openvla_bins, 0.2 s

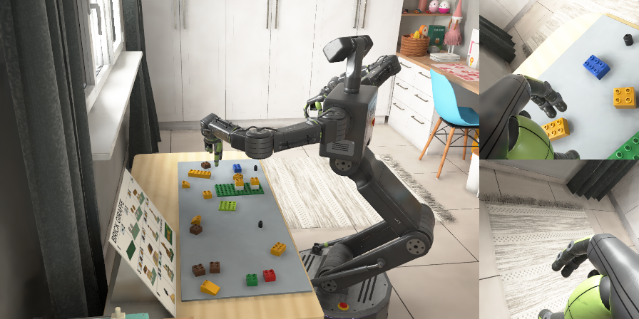R 394 -230 2573, -2 92 39, -80 -25 55, 50, tips 15 14 124, 24 79 125, 6 79 126, -10 40 66, -21 39 60. L -92 2 1975, -1 92 40, -3 40 -92, 49, tips 15 -14 124, 24 -78 125, 6 -79 125, -10 -41 65, -22 -40 58. Base. Camera 911, 1 -92 -40

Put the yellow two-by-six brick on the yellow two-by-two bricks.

128 128 128 128 128 128 131 128 128 128 128 128 128 128 128 128 128 128 128 128 128 128 102 128 150 128 142 133 130 128 128 128 128 128 128 128 128 128 128 128 129 128 128 129 128 128 128
